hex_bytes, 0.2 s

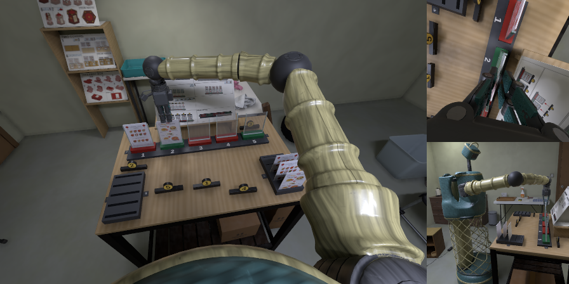R -223 499 684, 0 100 0, -17 0 99, 14. Base. Head -19 44. Camera 672, 0 69 72, 100 0 0

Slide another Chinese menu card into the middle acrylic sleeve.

7C37D6727800800800D91800800800800800
